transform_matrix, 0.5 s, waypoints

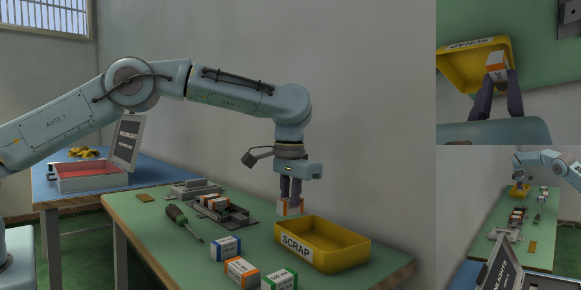R 646 -333 97, -1 -1 -100, 10 99 -1, 21. Base. Camera 192 -733 278, 56 82 -12, 83 -56 1
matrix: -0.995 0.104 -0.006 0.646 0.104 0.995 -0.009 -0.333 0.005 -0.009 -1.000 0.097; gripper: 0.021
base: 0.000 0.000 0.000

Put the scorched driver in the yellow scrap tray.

matrix: -0.990 0.142 0.007 0.657 0.142 0.990 -0.014 -0.389 -0.009 -0.013 -1.000 0.066; gripper: 0.000
